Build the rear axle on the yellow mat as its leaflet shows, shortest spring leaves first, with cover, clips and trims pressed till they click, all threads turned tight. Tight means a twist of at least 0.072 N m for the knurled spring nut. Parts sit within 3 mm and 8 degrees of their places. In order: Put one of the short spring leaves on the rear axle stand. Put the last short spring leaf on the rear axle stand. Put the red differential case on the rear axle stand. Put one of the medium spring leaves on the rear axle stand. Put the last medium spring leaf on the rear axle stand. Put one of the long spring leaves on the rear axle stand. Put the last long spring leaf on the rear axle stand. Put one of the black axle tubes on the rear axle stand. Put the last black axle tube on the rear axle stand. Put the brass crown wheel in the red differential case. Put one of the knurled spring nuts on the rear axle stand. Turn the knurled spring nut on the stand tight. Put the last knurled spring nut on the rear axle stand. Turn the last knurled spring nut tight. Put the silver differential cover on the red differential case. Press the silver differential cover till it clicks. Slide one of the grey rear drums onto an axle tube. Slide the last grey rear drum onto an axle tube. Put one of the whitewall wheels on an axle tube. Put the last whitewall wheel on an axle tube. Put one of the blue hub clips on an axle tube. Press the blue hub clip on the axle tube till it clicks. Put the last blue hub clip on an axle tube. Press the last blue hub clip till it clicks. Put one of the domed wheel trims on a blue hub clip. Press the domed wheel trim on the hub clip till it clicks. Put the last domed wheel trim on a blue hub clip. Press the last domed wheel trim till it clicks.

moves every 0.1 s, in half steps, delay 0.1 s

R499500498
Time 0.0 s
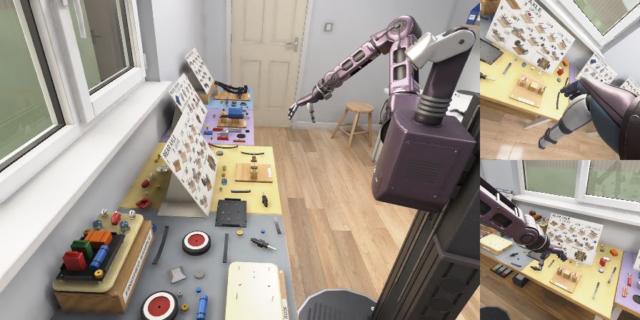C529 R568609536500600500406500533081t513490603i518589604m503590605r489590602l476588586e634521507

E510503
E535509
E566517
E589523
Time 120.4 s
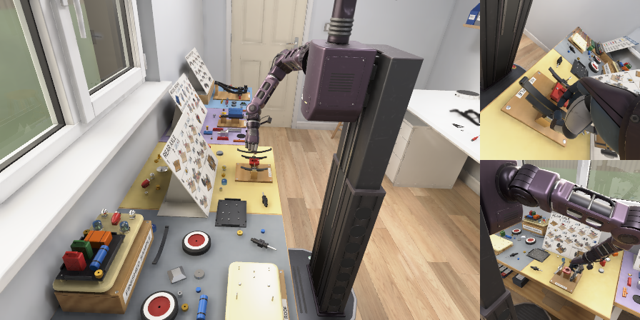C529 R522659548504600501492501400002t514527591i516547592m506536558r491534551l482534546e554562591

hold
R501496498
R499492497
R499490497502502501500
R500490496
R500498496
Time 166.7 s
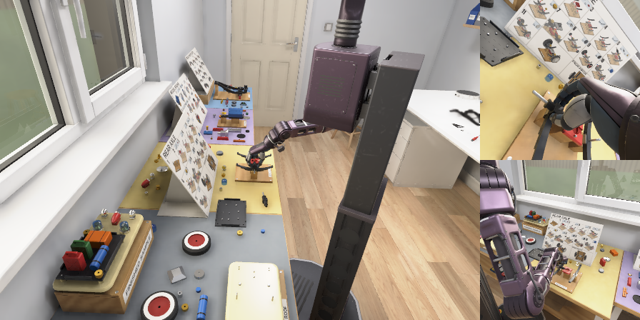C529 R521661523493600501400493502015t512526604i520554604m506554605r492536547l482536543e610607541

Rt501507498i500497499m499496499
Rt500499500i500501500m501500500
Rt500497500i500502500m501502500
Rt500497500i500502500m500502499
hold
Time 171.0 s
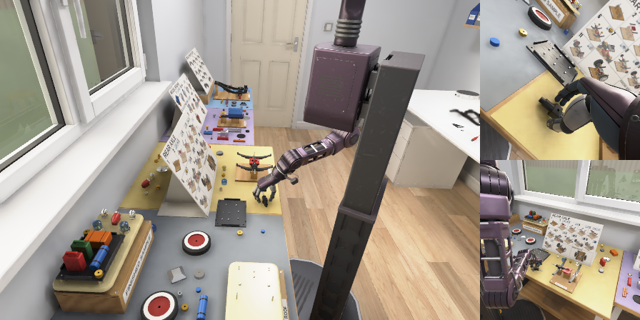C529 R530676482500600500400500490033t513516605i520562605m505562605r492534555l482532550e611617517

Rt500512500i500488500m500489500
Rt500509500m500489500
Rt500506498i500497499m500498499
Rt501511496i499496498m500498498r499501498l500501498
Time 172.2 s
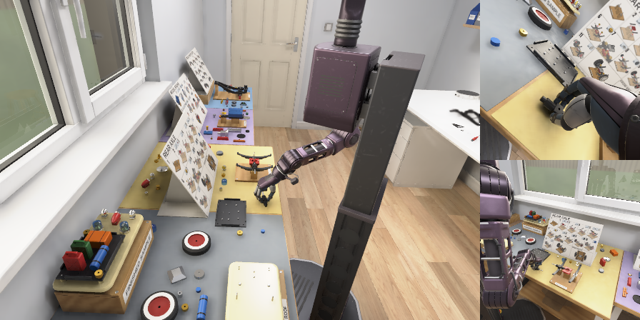C529 R530675482500600500400500490015t513527603i519555605m505555604r492534550l483533545e611617517

R498488498
R498482500
R500478500t501514496r499501499l500501499
R500474500
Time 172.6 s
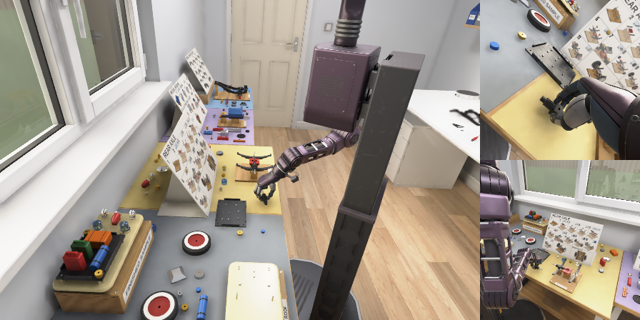C529 R530672482500600500400500490015t513527604i519555605m505555604r492534548l482533544e611617517

R498470498
R498466498
R498466498r500501499l500501499
R498478498
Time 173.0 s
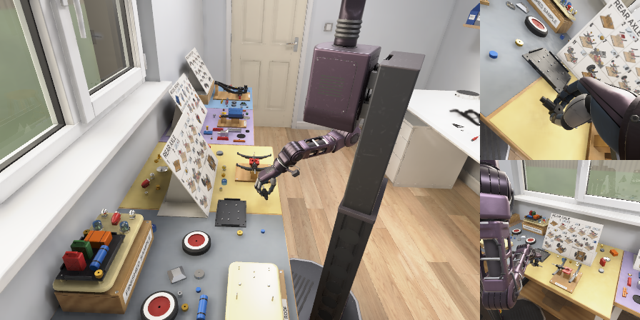C529 R530665482500600500400500490015t512527604i519554605m505555604r491535548l482534543e612616518

R498492498
hold
hold
R496486517
R492470539500502502500
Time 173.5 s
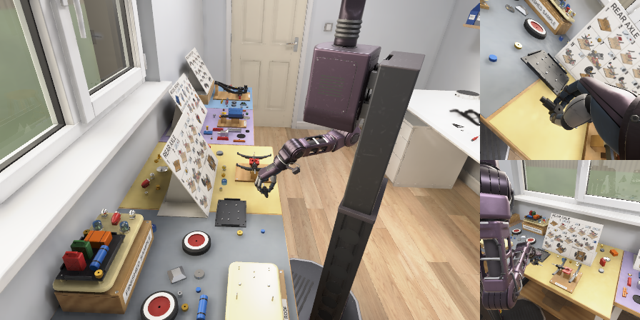C529 R530664482501600500400501490015t512527604i519554605m505555604r491535547l482535543e612616519

R489458566
R485454586500504500500
R483456600500504500500
R482462607500504500500
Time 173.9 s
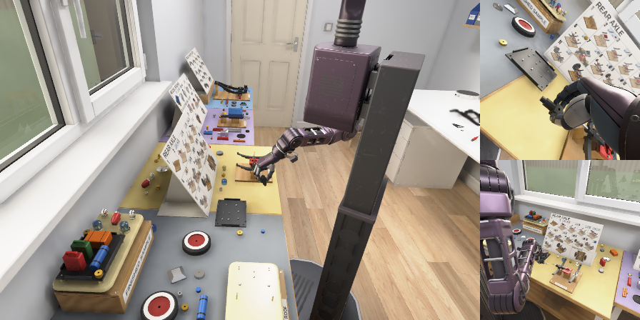C529 R528655498500600500400500493015t512527604i519554605m505555604r491535547l482535543e612612532

R480470611500506500500e494454587
R481476615500506500500e495448583
R483484617500506500500
R483492615502506500500
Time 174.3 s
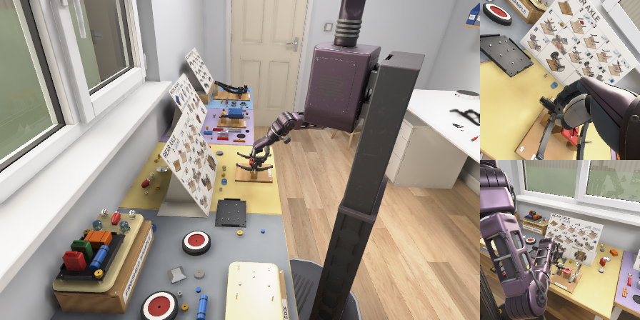C529 R524649522499600500400499496015t512527604i519554605m505555604r491535547l482535543e611602549

R484500608502506500500
R487508596502506498500
R490510574
R491510549500504500500
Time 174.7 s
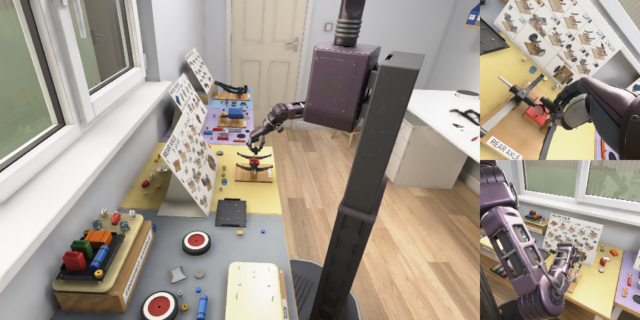C529 R522650544500600500400500500015t512527604i519554605m505555604r491535547l482535543e609594557

R496506523
R499502506
hold
hold
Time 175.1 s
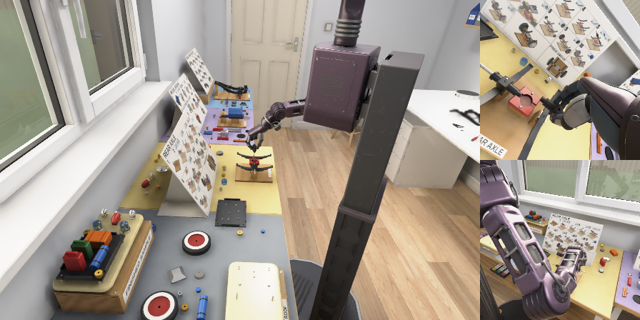C529 R521651549500600500400500501015t512527604i519554605m505555604r491535547l482535543e609594558

hold
Rt500515495r500501500
hold
R500498496
hold
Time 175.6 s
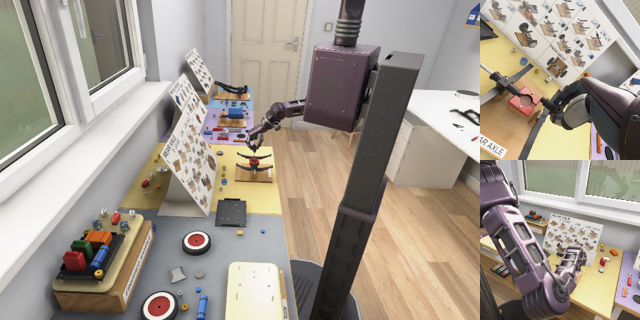C529 R521651549500600500400500502015t511527604i519554605m505555604r492536547l482535543e609594558

hold
hold
R500500498
R502504498502504500500
R502506498502506500500
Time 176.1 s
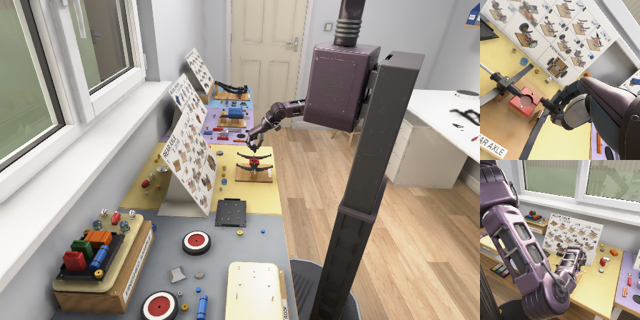C529 R521652548500600501400500503015t511527604i519554605m505555604r492536547l482535542e609594558

R500508498
R500510498
R500512498t503515495
R500512498
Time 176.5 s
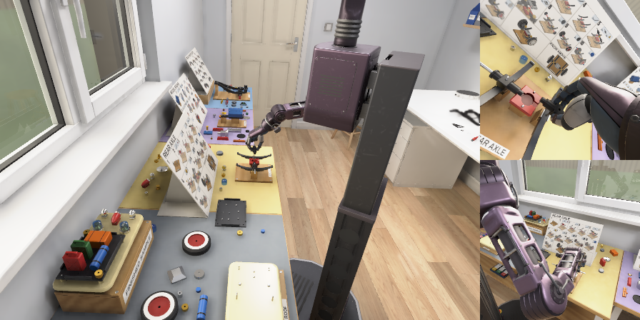C529 R521654548500600501400500504015t511527604i519554605m505555604r492536547l482535542e609595556

R500510498
R500510498
R500510498
R500510498
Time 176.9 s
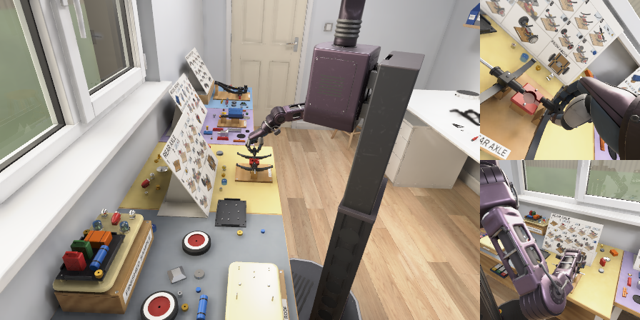C529 R521656548500600501400500504015t512527604i519554605m505555604r492536547l482535542e609596556

R500512498
R500512498
R500510498
R500510498
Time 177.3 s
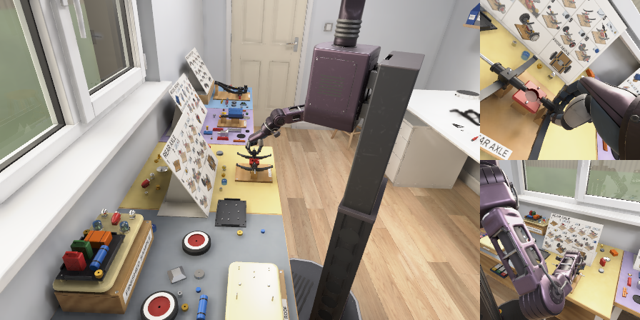C529 R521659548500600501400500504015t512527604i519554605m505555604r492536547l482535542e609597555

R500510498
R500508498
R500504498
hold
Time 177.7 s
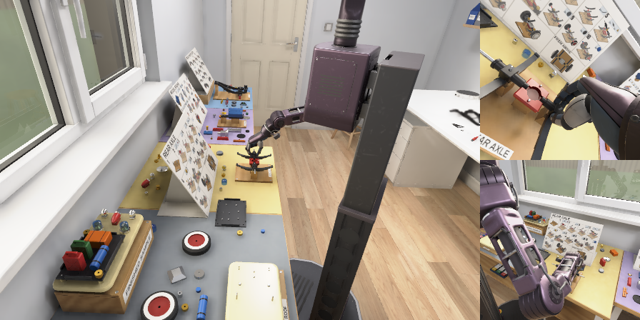C529 R521661548500600501400500504015t512527604i519554605m505555604r492536547l482535542e608598554

hold
R500500498t501509498i500495499m500496499
Rt500502500i500499500m500499500
Rt500498500i500502500m500502500
Rt500497500i500503500m500503500
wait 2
R500492498t501497500r500500501l500499501
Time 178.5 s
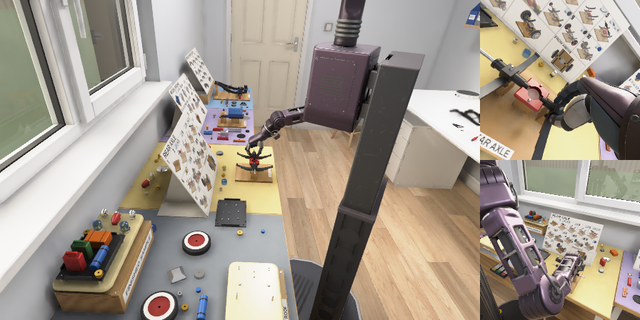C529 R522661548500600501400500504022t511523604i520557605m505558605r492536547l482535542e608598554

R498476498r500498505l500499504
R498460500i500501500r500499504
R499448508l501499505
R500448514t500499500r500500502
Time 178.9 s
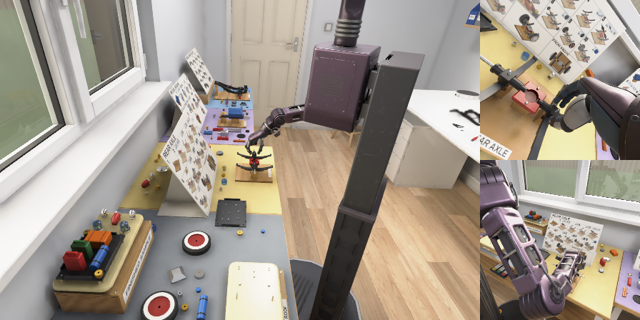C529 R521655549500600501400500504025t512521604i520558605m505558605r492535551l482534546e609595557

R500458516l500499503
R499472512r500500502
R499486506r500500502
hold
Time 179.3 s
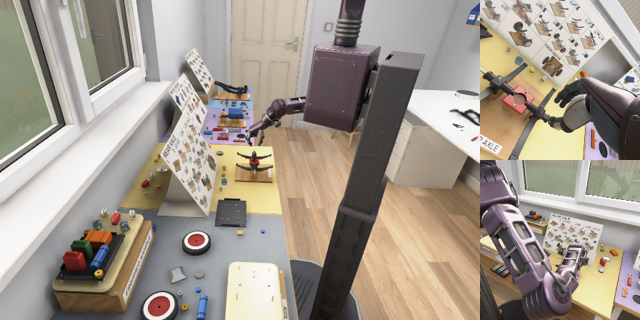C529 R522647552500600501400500504025t512520604i520558605m505558605r492535553l482532549e610591560

hold
R500500498m501501501r500500501
Rt500498501i500503501m500499500
Rt500490502i498512502m499489492
Rt500479501i496523501m499480477
Rt501474498i496525498m500480467r500499500
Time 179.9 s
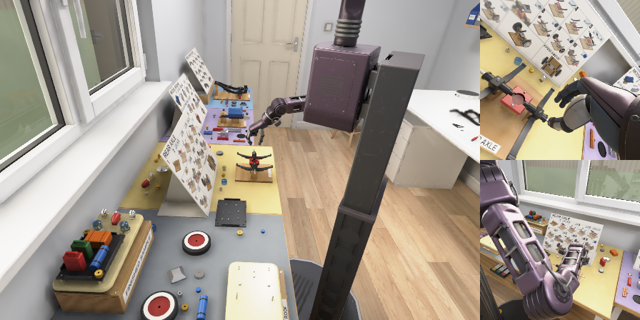C529 R522647552500600501400500504032t512514606i519566607m504551600r492534555l482532550e610591560

Rt501479497i495518496m501490470
Ri496509497m501498483
Rm501499493
Ri499501500m500500495
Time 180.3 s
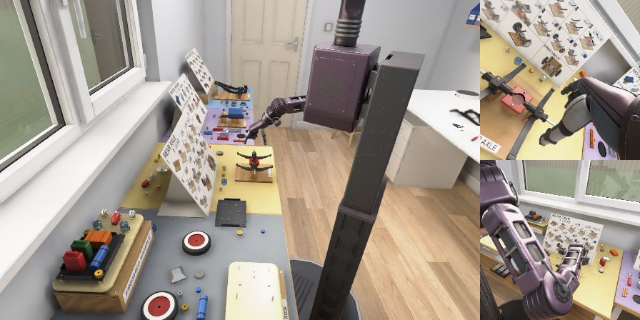C529 R522647552500600501400500504059t513491603i513589604m505537567r492534555l482532550e610591560

hold
R500498500500496500500t500511501i500489502
R500492502502486504500t500517501
R500486504503472506500i500487501
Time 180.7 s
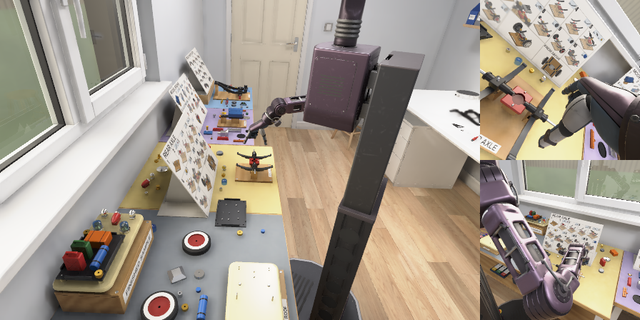C529 R522647552500600501400500502052t513495604i513583605m505537562r492534555l482532550e610590561

R503478508505456509500t500513500i500489500
R504470516505446511500t500514500i500489500
R505464524505452511500t500515500i500489500
R506456532503460510500i500489500
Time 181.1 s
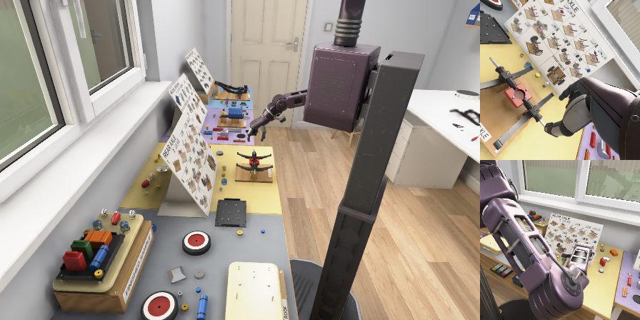C529 R522642555492600504405494470026t513514604i513569606m505537562r492534555l482532550e610579568

R507444544499474506500t500504500i500491500
R506432556494488501500t500502499i501493499
R509432561489508493500t500502500i500495500
R509440561484526486500t500504499i500494498
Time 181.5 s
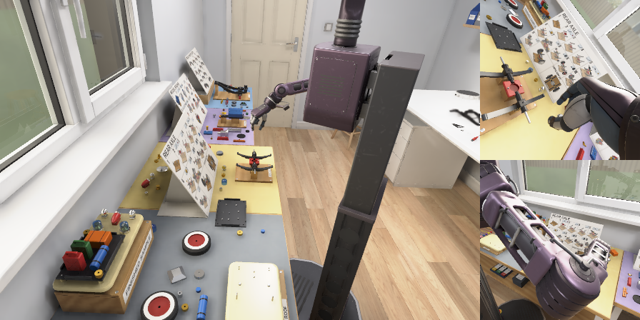C529 R524629565489599501411490456013t513521604i513558605m505536562r492534555l482532550e612569572

R510448557484544482500t500510498i501488497m500500498r500500498l501501498
R512454553486554479500t500502500i500497499m501500500r500500501l501500500
R515462545488558481500t501506499i501494499m500500499r500501499l501500499
R512470535492556483500t500495502i499507502m500500501r500500501l500500501
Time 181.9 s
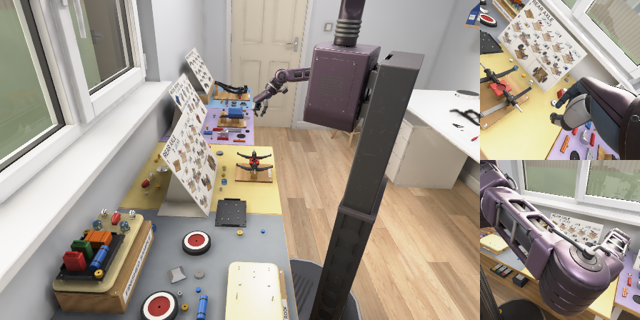C529 R527619577500600491401499488004t513527603i514550604m506536561r492534555l482533549e614563573

R509480525496544486500l500500501
R506488515499528490500t499495501r500500501
R503494506500514496500
hold
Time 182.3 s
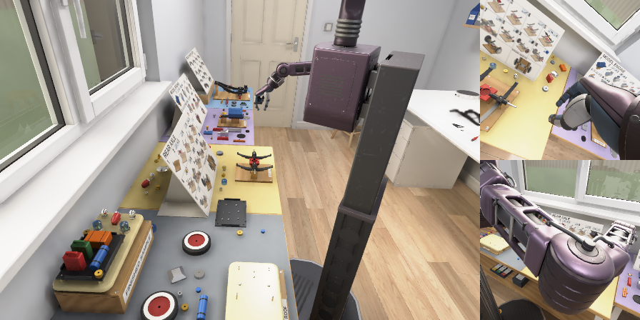C529 R529615582506599487402508516010t513523605i513556605m505536562r492534555l482533550e614560574

hold
hold
B500499501
B499493511
B497482528
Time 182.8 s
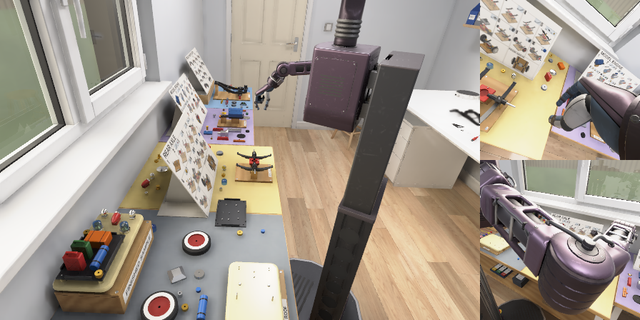C529 R529615582506599487402508517011t513523604i513556605m505536562r492534555l482533550e614560575

B496471544
B496463556
B496459563
B495458564
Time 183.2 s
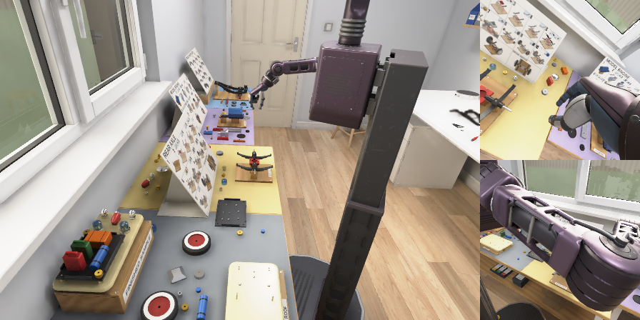C529 R520615584507599488400508503011t513523604i513556605m505536562r492534555l482533550e604560590

B495463557
B496470546
B498481530
B500492513
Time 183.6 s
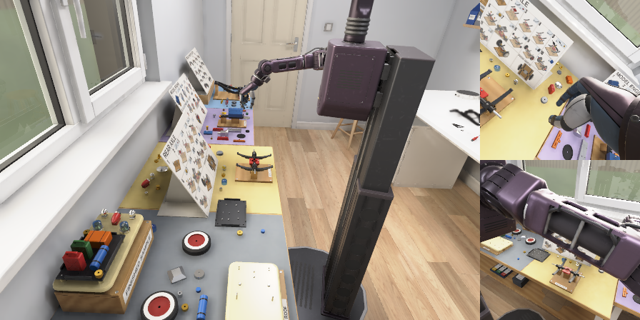C529 R510615585509599489401508487011t513523604i513556605m505536562r492534555l482533550e593560602

B508497507
B519494513
B531489523
B542484532
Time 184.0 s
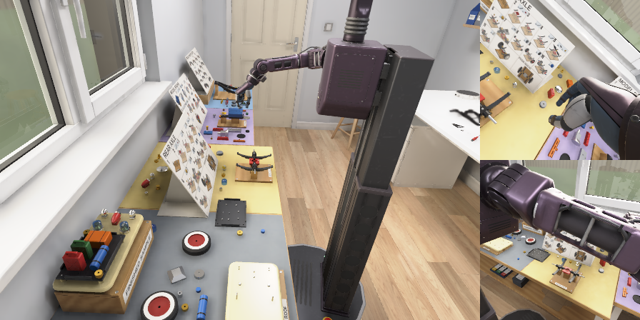C529 R502614583509599490402507483011t513523604i513556605m505536562r492534555l482533550e581560606

B550482538
B556480543
B559479546
B558480545
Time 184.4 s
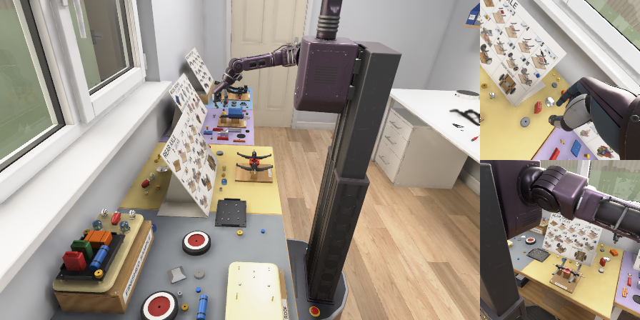C529 R470615585511599490404508472011t513523604i513556605m505536562r492534555l482533550e545560616

B556481543
B549482537
B541485531
R506496496500500500500 B530489523
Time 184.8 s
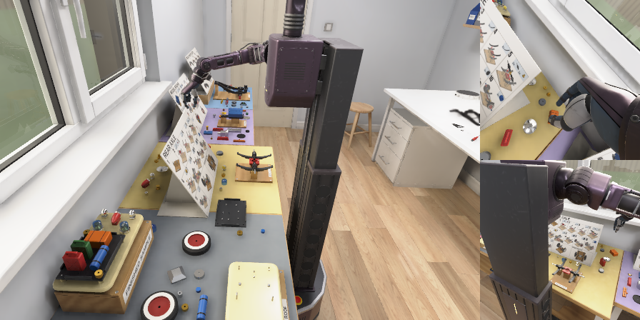C529 R437615581512599492409508460011t513523604i513556605m505536562r492534555l482533550e511560621

B518493515
hold
hold
hold
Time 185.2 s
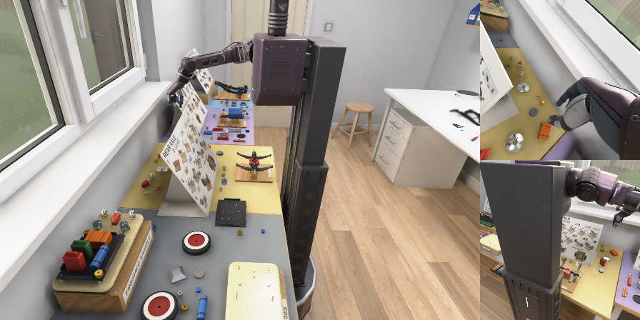C529 R428615579513599492410508457011t513523604i513556605m505536562r492534555l482533550e503560622

R500500500
hold
hold
hold
